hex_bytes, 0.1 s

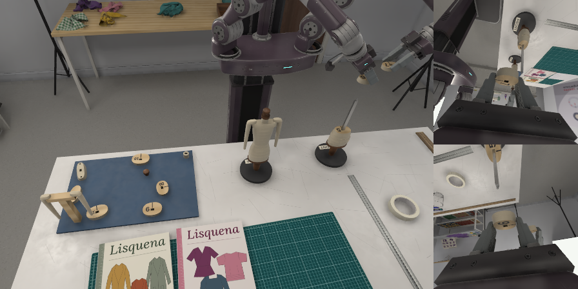R 540 552 845, 67 74 8, -13 1 99, 45. L 653 555 931, -67 74 -9, 13 0 -99, 43. Base. Camera 975, 1 73 68, 100 -1 0

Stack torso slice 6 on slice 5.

84E7FC84380080080092D800800800800800800980800800800
